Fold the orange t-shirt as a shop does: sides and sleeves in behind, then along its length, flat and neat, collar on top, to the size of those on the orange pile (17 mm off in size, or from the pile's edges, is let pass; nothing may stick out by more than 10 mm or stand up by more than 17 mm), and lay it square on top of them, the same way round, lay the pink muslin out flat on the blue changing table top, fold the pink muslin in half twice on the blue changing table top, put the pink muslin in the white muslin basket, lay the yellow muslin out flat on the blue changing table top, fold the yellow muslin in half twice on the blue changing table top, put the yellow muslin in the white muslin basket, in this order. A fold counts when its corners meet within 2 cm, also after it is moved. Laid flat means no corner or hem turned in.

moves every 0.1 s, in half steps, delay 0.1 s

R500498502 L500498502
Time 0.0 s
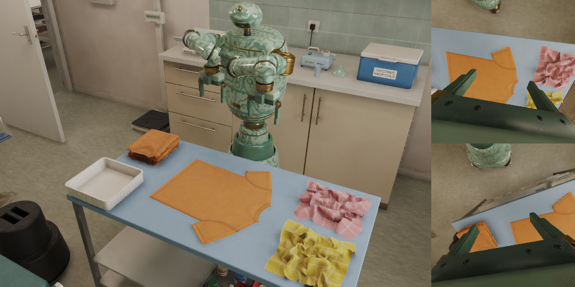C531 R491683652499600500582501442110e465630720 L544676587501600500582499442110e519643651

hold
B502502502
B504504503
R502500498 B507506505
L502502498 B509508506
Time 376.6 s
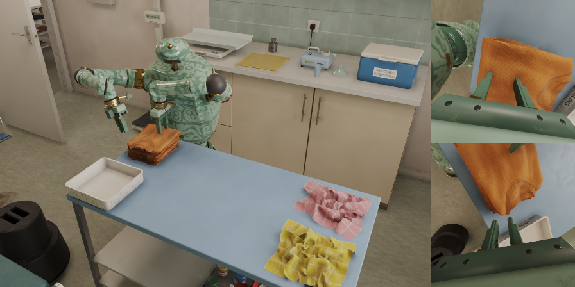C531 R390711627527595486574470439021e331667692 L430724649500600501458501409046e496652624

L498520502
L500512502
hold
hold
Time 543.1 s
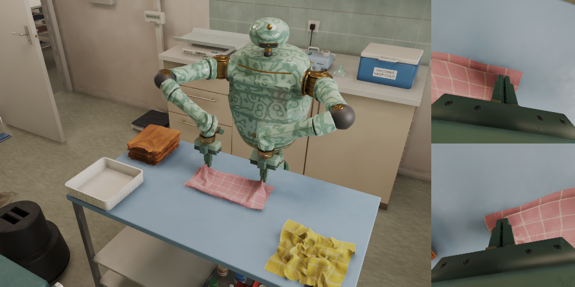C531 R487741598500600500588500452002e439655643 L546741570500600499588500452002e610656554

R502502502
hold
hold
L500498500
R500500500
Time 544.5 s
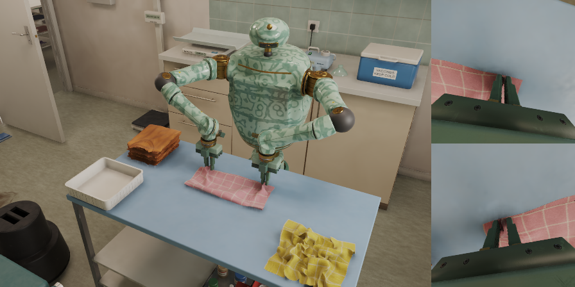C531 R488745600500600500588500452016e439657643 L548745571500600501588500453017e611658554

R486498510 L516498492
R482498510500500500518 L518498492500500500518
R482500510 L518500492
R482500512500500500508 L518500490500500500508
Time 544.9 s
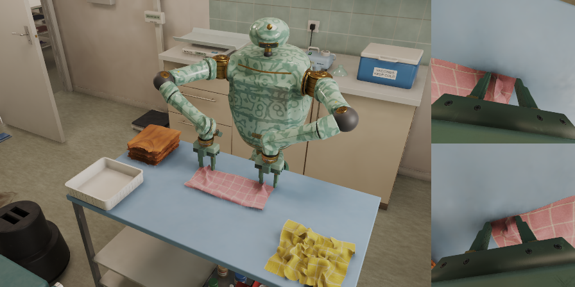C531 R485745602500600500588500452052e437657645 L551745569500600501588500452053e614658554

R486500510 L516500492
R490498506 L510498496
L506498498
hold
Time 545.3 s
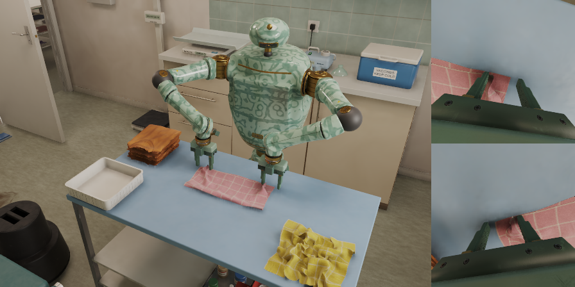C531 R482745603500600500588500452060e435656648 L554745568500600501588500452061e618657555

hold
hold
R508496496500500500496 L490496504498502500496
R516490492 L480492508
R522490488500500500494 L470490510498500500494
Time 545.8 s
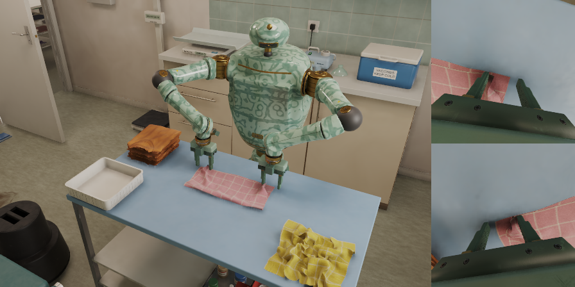C531 R483744603500600500588500452056e436656647 L553744568500600500588500452057e615657554

R526492486 L466492512
R528496486500500500494 L466496514500500500494
R528498486 L468498514
R526500488500500500494 L474500514500500500494
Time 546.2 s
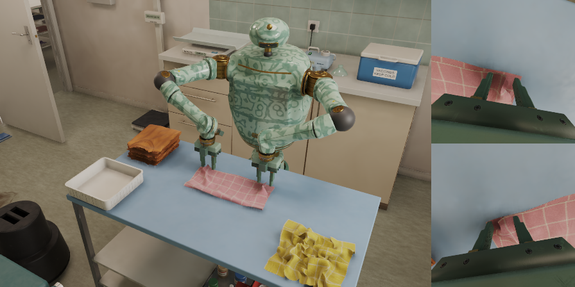C531 R487743600500600500588500452043e439656643 L547743570500600499588499452044e610657554

R522500490 L480502512
R518502492500500500497 L484502510500500502496
R514504494 L486502508
R508504496 L490504506
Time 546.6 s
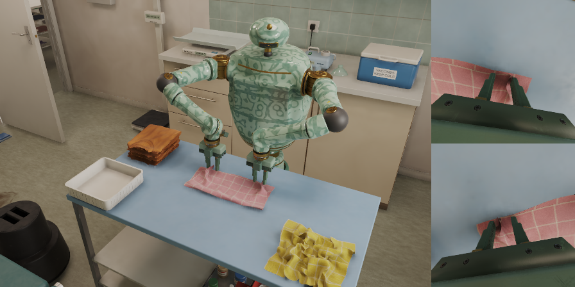C531 R492743598500600501588500452034e442657639 L542743573500600499588500452034e605658554

R504504496 L494504504
L498502502
R502502500
hold
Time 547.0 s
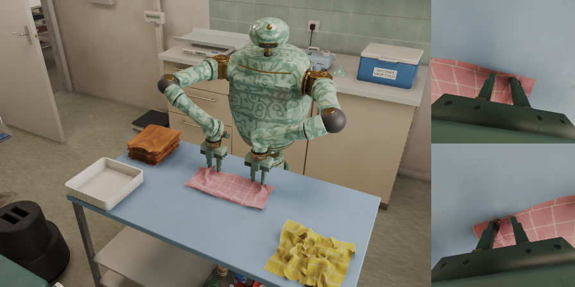C531 R493744597500600501588500452034e443657638 L540744573500600499588500452034e603659554

hold
hold
R502490502498500500500
R504484502
R510488500
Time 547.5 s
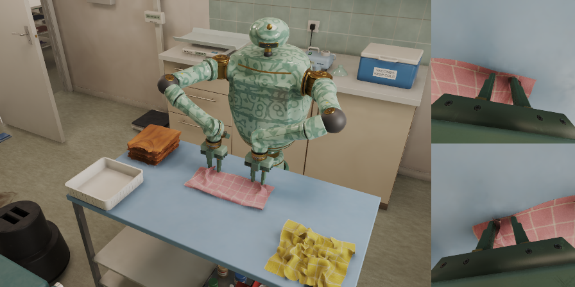C531 R494744597500600500588500452034e443657638 L540744573500600499588500452034e603659554

R516494496
R518498492
R516502492
R510506496
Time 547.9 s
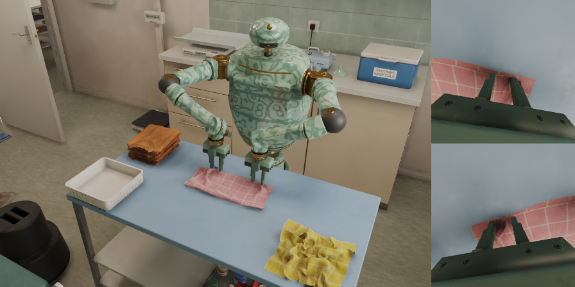C531 R496742596500600500588500452034e444656637 L541744573500600499588500452034e603659554

R506508498
R502508500
hold
hold
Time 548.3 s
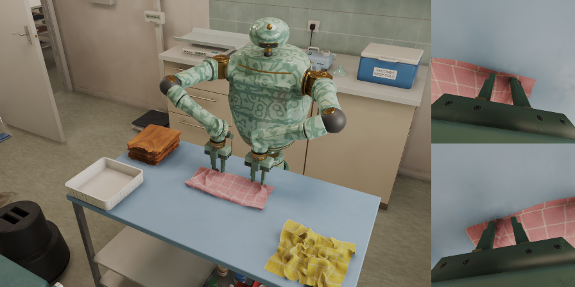C531 R498744595500600500588500452034e446658635 L540744573500600499588500452034e603659554

R500500502
hold
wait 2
R500500500502500504500 L500504500500500496500
R500502500504500506500 L500506500498500492500
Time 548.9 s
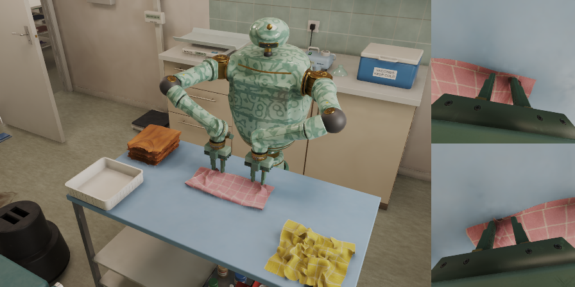C531 R498744596500600500588500452034e445658636 L540744573500600499588500452034e603659554

R500502500
R500500500502500502500
R500500502
hold
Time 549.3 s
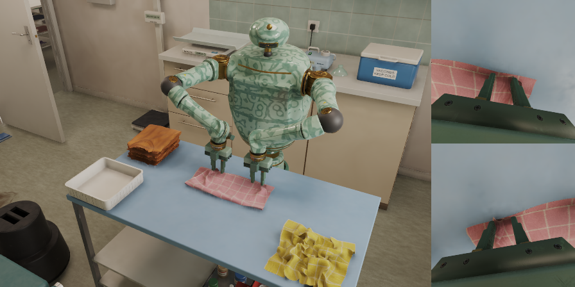C531 R498745595497600502588504452034e447658634 L540745573503600499588497452034e601659554

hold
hold
L502500502
R502502500 L502502502
hold
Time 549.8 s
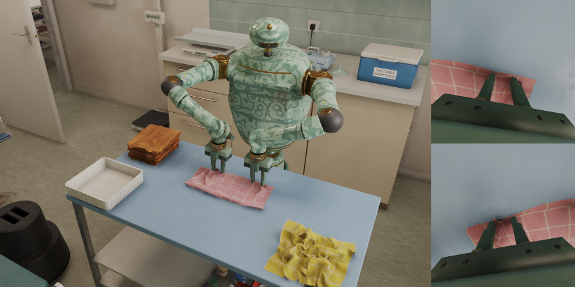C531 R498745595497600502588504452034e447658634 L541745573503600499588497452034e601659554

R500502502 L500504500
R500502502
R500504500 L500504502
R500504500
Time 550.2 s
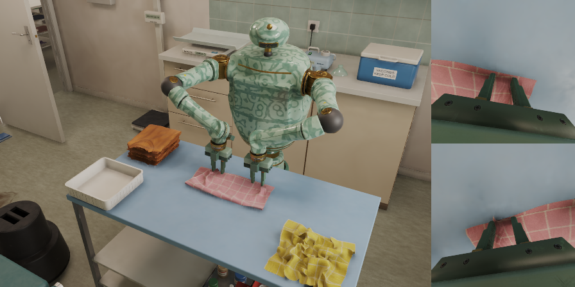C531 R498746596497600502588504452034e447658634 L541746573503600499588497452034e601659554

hold
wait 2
R498504502500498500508 L502502500500500500505
R494502502498496500500 L504502500500498500500
R492502504498496498508 L504502498502496500505
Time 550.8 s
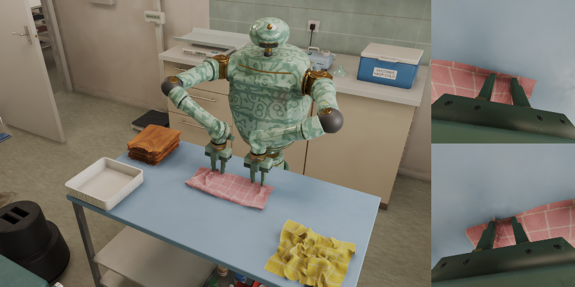C531 R498746596497600502588503452041e447658634 L541746573503600499588497452038e601659554

R490502504500496498500 L506502498
R490502504500496498508 L506504498500498502505
R490502504500496500500 L508502498500498502500
R492502504500494500508 L506502498500496500504
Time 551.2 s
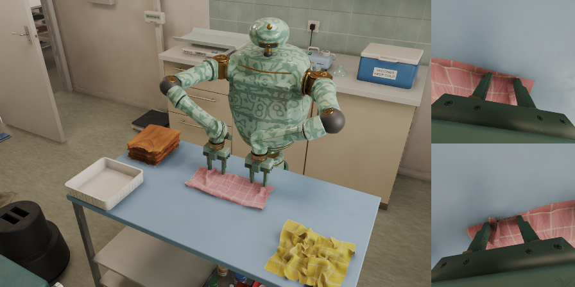C531 R496746596499600500590501456057e445658636 L542746573501600499589499454048e603660554

R490502504 L506502498500496500500
R490502504500496500507 L506502498500496500505
R490502504500496500500 L506502498
R490502502500494500508 L506504498500498500504
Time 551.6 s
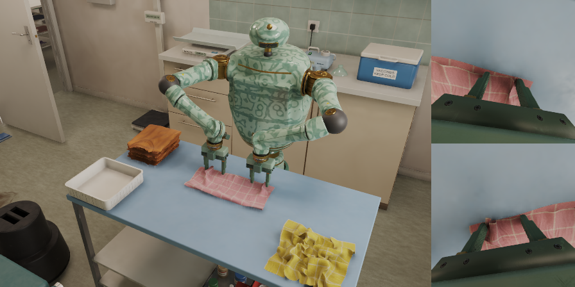C531 R494746597499600500591501458073e444658637 L543746573501600500590499456057e605660554

R490502504 L508502498500498500500
R490502502500496500507 L508502498500496498505
R490502502500494500500 L508504498
R492502502
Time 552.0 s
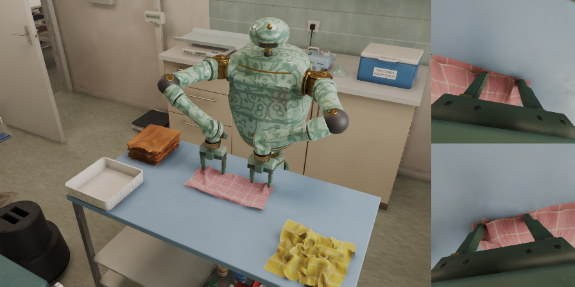C531 R492746597500600500592500461088e443657638 L544746572501600500590499457067e606660554

L504502500
hold
hold
hold
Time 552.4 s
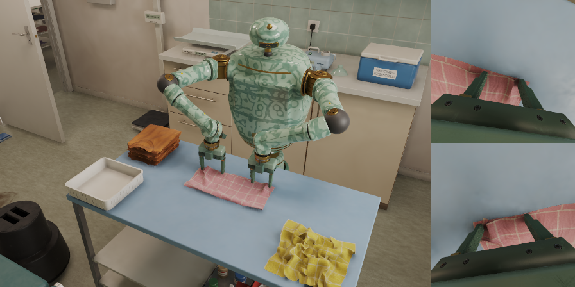C531 R491746597500600500593500463088e442657639 L544746572501600500591499458067e606660554

R498502502500500502505 L502502498500498500505
R496504502502500502500 L504502498
R494502502502500500508 L506502498498498500505
R494502502 L508502498
R494502504500500502505 L508502498500498500505
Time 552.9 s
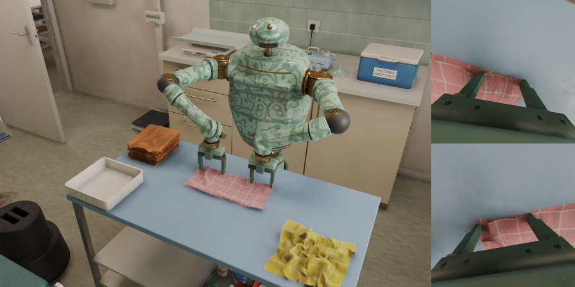C531 R491746597499600500593501463097e442657639 L545746572500600500591499459077e607660554

R494502504 L508502498
R494504504500500500505 L506504498500498498505
R492504504 L506504498
R494502502 L506502498
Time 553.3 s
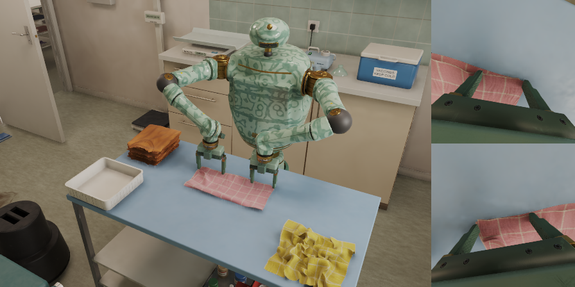C531 R490746598499600500593500463107e441657640 L546746572500600500592499460086e608660554

R496502502
hold
hold
hold
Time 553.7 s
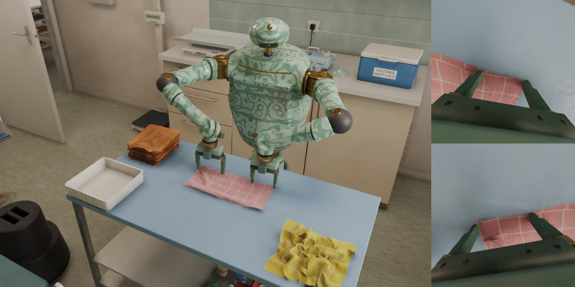C531 R489746598500600500593500463107e441657640 L547746571500600500592499460087e609660554

R498472500502504500497 L502474500500496500500
R498446500502510500494 L502446500500490500497
R500448500500520500500 L500448498500480500500
R502470502500530500496 L498470498500470500500
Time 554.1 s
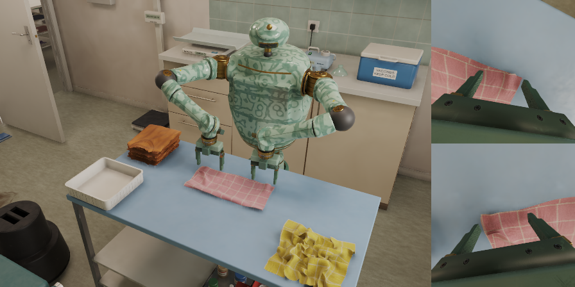C531 R489738598500600500590501456101e440652642 L547738571500600500594500467084e611655554

R500482500500536500500 L496482494500466500500
R500486500500538500495 L496486490500464500497
R502486502500536500500 L496488490500464500500
R502488504500536500496 L496488488500464500500
